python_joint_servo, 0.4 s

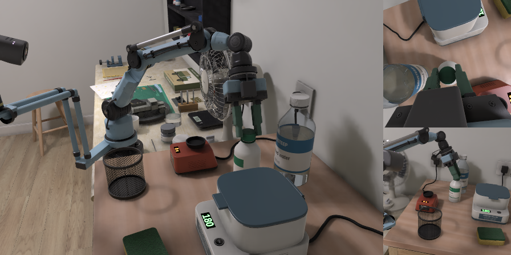R joints 14 38 71 -23 70 51, 527 -214 151, 24 -44 -87, -88 -48 0, 34. Camera 674 -913 519, -35 82 -45, 93 37 -3
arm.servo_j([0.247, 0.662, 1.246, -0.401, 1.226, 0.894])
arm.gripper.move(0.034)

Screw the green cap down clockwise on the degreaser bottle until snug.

arm.servo_j([0.244, 0.668, 1.240, -0.408, 1.232, 0.913])
arm.gripper.move(0.000)
